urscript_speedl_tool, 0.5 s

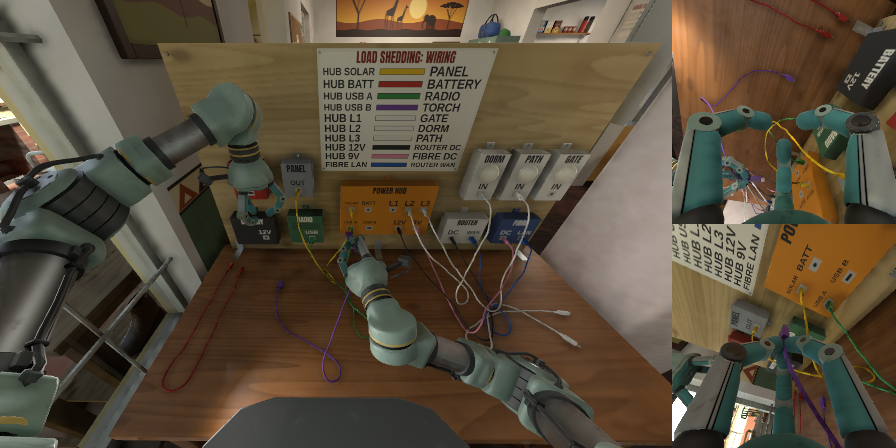R 41 378 429, -24 -2 97, -10 99 0, 1, tips 0 -10 146, 8 5 145, -6 3 144. L -189 315 459, -1 100 0, -75 -1 66, 31, tips 0 24 133, 20 -11 132, -20 -12 133. Base. Head 0 36. Camera 609, 0 59 81, 100 0 0

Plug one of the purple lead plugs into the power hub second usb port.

speedl(in_tool([0.143, 0.103, 0.089, 0.06, 0.35, -0.13]), a=5) # right
rq_move(255) # right
set_thumb([0.000, 0.000, 0.000]) # right
set_index([0.000, 0.000, 0.000]) # right
set_middle([0.000, 0.000, 0.000]) # right
speedl(in_tool([0.012, 0.013, -0.006, 0.01, 0.00, 0.45]), a=5) # left
rq_move(199) # left
set_thumb([0.000, 0.000, 0.000]) # left
set_index([0.000, 0.000, 0.000]) # left
set_middle([0.000, 0.000, 0.000]) # left
set_base([0.000, 0.000, 0.000])
set_head([0.00, 0.00])
